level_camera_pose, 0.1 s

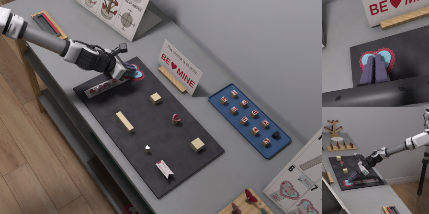R -17 1002 854, 62 66 41, 56 -1 -83, 4. Base. Camera 1040, 7 82 57, 100 -9 0
R496751463562566541556499417004 B500500500

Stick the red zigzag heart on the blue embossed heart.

R497742462562566541556499417019
